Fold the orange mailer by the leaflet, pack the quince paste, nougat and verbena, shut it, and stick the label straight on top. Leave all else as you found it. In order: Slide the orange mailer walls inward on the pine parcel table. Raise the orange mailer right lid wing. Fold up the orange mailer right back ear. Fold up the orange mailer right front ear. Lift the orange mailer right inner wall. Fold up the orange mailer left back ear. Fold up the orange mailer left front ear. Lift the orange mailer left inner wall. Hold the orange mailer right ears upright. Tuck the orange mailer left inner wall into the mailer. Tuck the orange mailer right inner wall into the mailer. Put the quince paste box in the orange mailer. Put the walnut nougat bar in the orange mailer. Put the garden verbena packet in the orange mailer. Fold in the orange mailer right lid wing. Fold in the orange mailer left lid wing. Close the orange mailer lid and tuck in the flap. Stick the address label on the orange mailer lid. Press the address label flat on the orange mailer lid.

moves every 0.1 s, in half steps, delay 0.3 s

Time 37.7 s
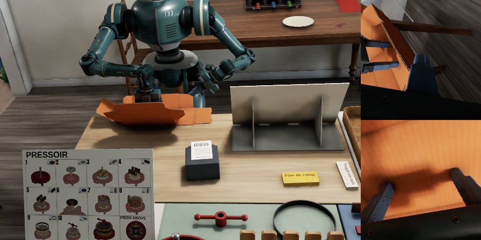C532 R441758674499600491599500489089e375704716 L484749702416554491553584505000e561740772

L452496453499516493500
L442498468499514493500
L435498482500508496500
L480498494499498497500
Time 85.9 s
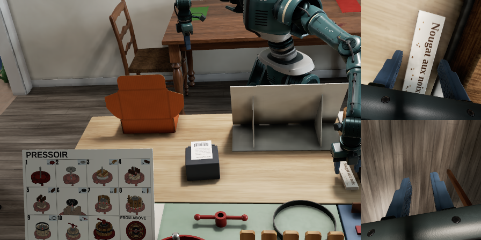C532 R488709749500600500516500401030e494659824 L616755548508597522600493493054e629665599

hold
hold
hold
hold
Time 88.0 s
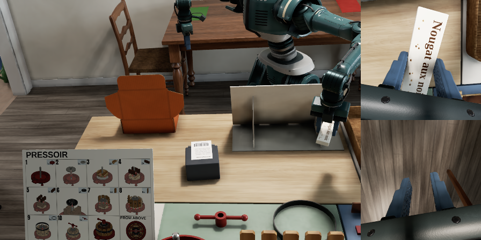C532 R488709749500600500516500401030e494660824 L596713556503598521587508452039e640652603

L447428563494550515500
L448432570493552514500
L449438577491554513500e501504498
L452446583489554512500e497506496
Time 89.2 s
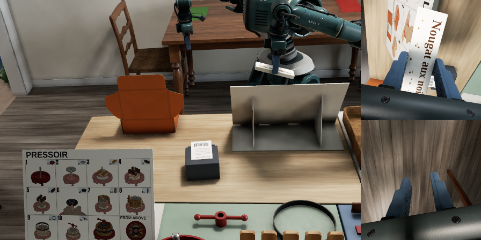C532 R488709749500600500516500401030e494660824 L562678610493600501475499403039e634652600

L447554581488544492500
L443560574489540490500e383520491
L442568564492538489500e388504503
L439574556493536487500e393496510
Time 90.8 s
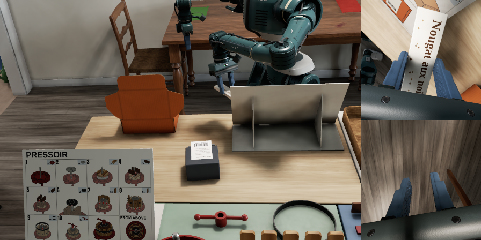C532 R488709749500600500516500401030e494660824 L526719648511597480412500452039e571663604

B502494506
B504492509
B505490512
L500500500 B506487515
B506484518
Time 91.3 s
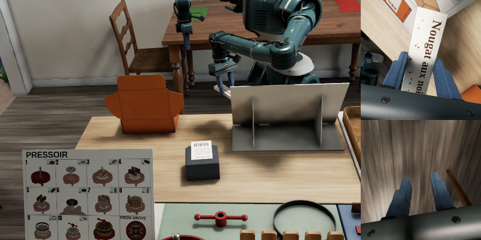C532 R486709749500600500517500401030e491660824 L525719649511597480413500451039e571663605

B507481521
B509479524
B510477526
B511476528
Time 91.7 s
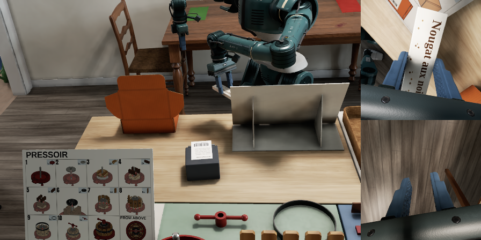C532 R481709748500600500521500402030e483660824 L524719650512597481415500447039e572664608

B512473531
B513471533
B514470535
B514469537
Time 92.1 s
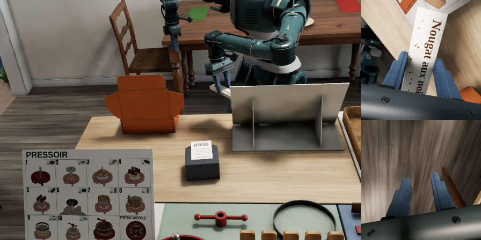C532 R470709746500600500530500405030e463660821 L522719652513597482420500440039e573664615

B515467538
B515465540
B516464541
B517463542
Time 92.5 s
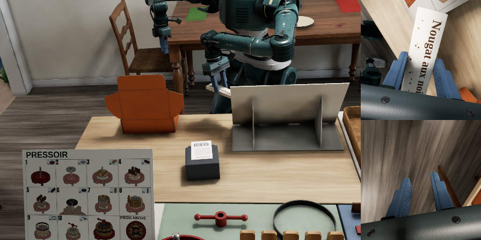C532 R459709742500600500539500408030e447660817 L519719653515597483427500432039e574664621

B517463543
B517463543
B517462544
B517462544
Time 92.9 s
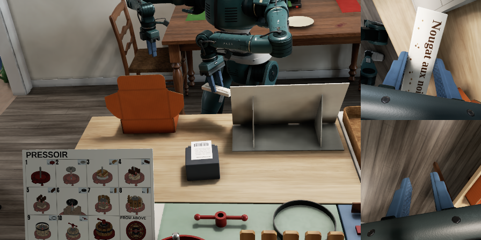C532 R444709736500600500551500414030e423660808 L515719655517597485436500423039e574664630

B517462544
B518462544
B518462544
B517463543
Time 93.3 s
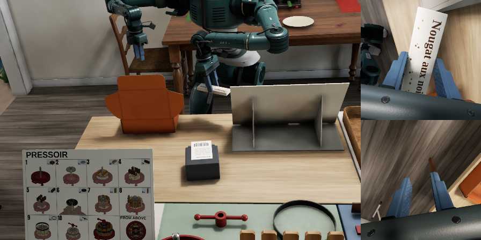C532 R428709726500600500563500423030e393660792 L511719657519597488448500414039e572664643

B516464541
B515465540
B515466539
B515467538
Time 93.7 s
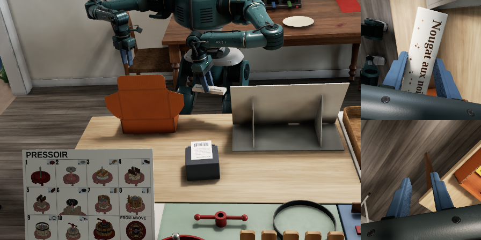C532 R415709715500600500573500432030e371660776 L506719658520597491460500408039e569664652

B514468536
B513470534
B512472532
B512474530
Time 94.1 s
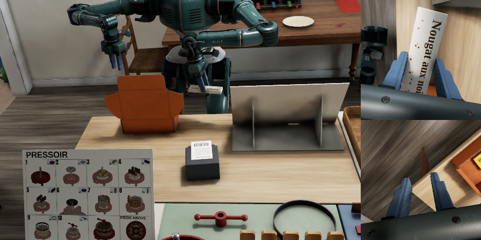C532 R405709704500600500581500441030e354660760 L502719658521597493472500404039e565664660

B511476528
B510478525
B508481522
B507483520
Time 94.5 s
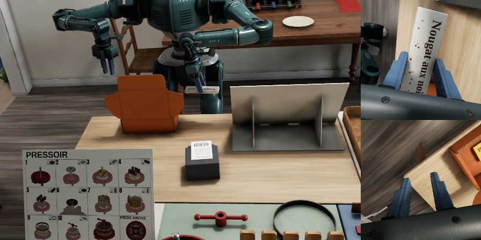C532 R398709695500600500586500448030e345660748 L499719658522597495480500402039e563664664

B506485517
B505487514
B504490511
B503493508
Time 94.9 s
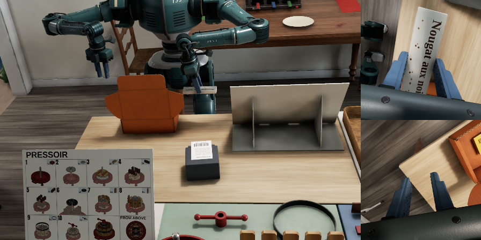C532 R393709687500600500589500455030e335660735 L497719658522597497488500401039e559664669

B502496505
hold
hold
hold
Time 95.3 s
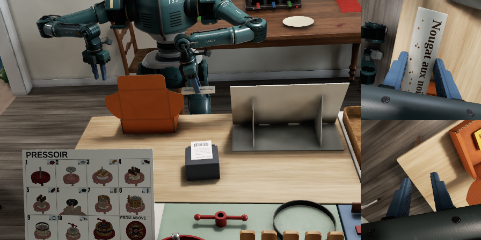C532 R391709684500600500591500458030e333660731 L496719658522597498491500400039e558664670

L461502523e464494482
L421506544503500499500e425486463
L401506543
L400506532
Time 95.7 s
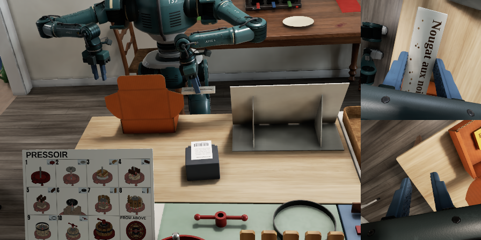C532 R391709683500600500591500458030e332660730 L496719658522597498491500400039e558664671

L400510523502502501500
L398514515
L399520504
L400528498
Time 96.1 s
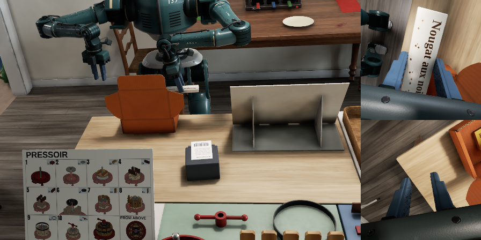C532 R391709683500600500591500458030e332660730 L473721667523597499491501400039e533664662

L407542488496502503500
L419550483
L455534488
L485512494
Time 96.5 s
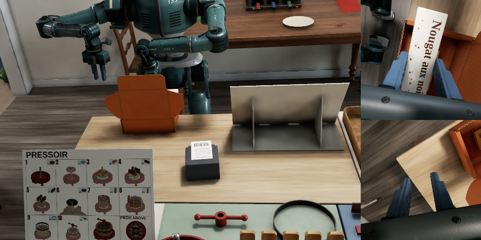C532 R391709683500600500591500458030e332660730 L454725668523597500490502400039e516667662

hold
hold
hold
hold
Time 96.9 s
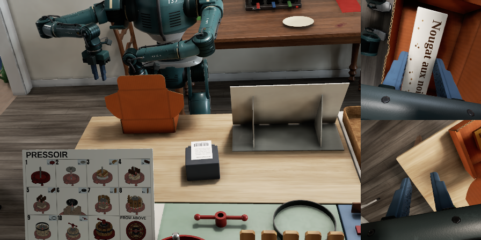C532 R391709683500600500591500458030e332660730 L442732666522597498489500401039e505671664

L490522497
L480548494e475516509
L483568493
L491574491
L498566495
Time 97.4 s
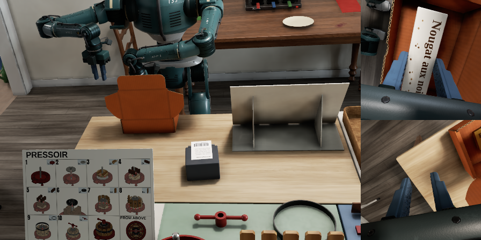C532 R391709683500600500591500458030e332660730 L441736665522597498489500401039e503673665

L502552496500500500514
L500530500
L498512499
L500504500
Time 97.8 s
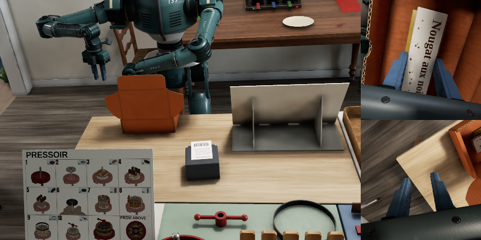C532 R391709683500600500591500458030e332660730 L440751664523597498489501401039e500680668

hold
hold
R479514458495494502540 L500460504
R458528415490488502540 L503418508
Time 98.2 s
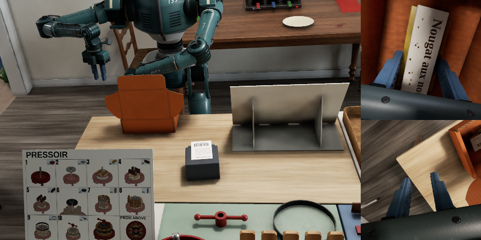C532 R391709683500600500591500458030e332660730 L439753664522597498489500401053e500680668

R449536404488486501540 L503406508e515448481
R446538404487488502540 L511412510
R448540405487488502535 L534426513499496502500
R451542403489488503500 L560444515498490504500
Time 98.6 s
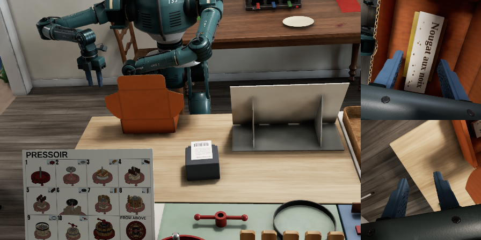C532 R384714669500600495594498465047e333662728 L440740665522598498489500401053e502674665

R458542402489488503500 L586460517499486506500
R468544398489488503500e526518450 L603470519500484509500
R477544396489490503500e534516439 L609474516500480509500
R489540391489490503500 L610474510500476509500
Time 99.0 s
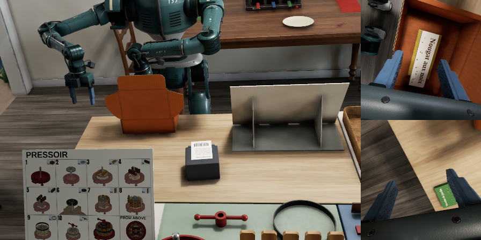C532 R374722650499599488596498472079e335665723 L449727668520598498494499400053e510668662

R502538391491490504500 L610472501499472511500
R514536390491492504500 L609470494498470512500
R523534390491492504500 L610470492499472511500
R527530399492492503500 L609472489500476509500
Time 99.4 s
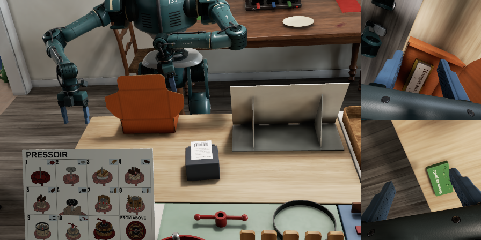C532 R370733625498598481598499481082e346670706 L476720671511599499513498401053e545666665

R519518438 L611474490501480507500
R508504480 L608474495502484505500
R500498496 L607472497500486504500
R501498498497498501500 L601474496498488504500
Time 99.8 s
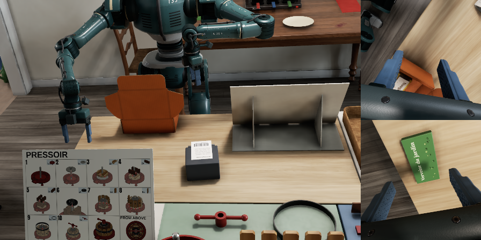C532 R375739606497597477599500486082e360674693 L497714668503600500530499405053e567663676

L562486498
R500502500500500500500 L519496498501498498500
hold
hold
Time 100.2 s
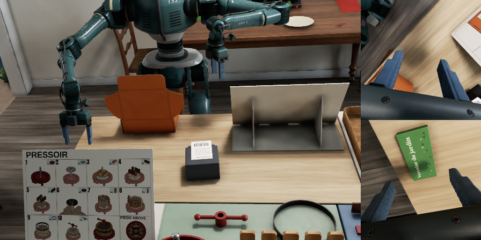C532 R376739605497597476599500487082e362674691 L520709668499600499539500408053e588658700

hold
hold
R501498498
hold
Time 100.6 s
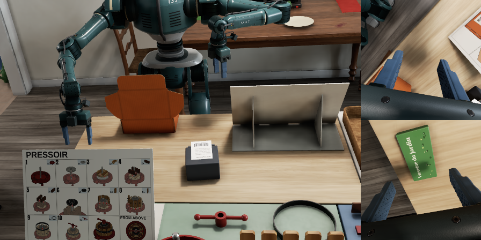C532 R375740605497597476599500487082e362674691 L520708667500600500540500408053e588658700

hold
hold
R500534500500498500500
R500564500
R502568501500498500500e518522496
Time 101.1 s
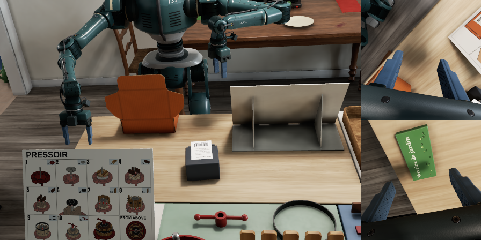C532 R376739605497597476599500487082e362674691 L520708667500600500540500408053e588658700

R500554500
R500546500
R500540500500500500467
R500522500
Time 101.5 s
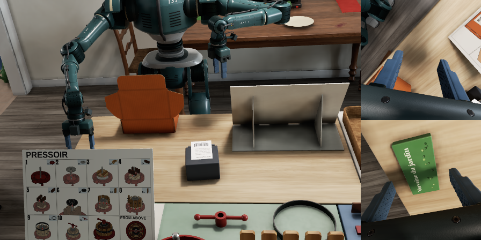C532 R376751605497597476599500488082e365678691 L520709667500600500540500408053e588658700

hold
R500500500
hold
hold
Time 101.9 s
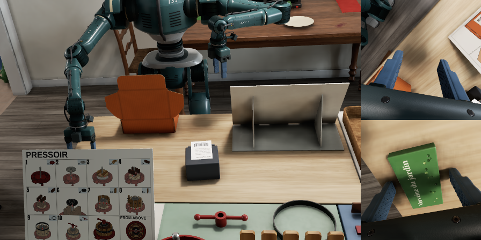C532 R376758605497597476599500488082e369682690 L520708667500600500540500408053e588658700

hold
hold
hold
hold
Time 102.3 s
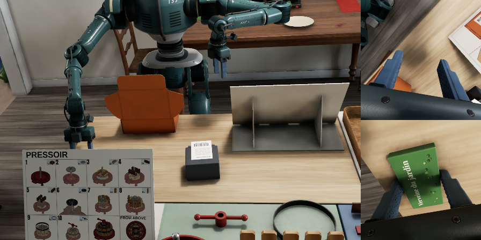C532 R376758605497597476599500488055e369682690 L520708667500600500540500408053e588658700

R500500500500500500492
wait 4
R500466500
R500432500
R500418500
R501428503
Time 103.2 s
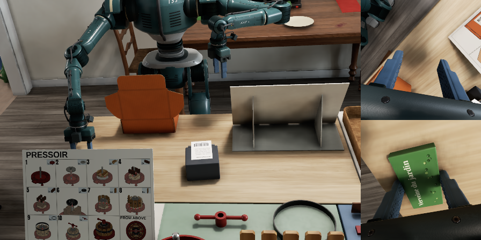C532 R376758605497597476599500488054e369682690 L520709667500600500540500408053e588658700

R500456500
R498486499
hold
hold
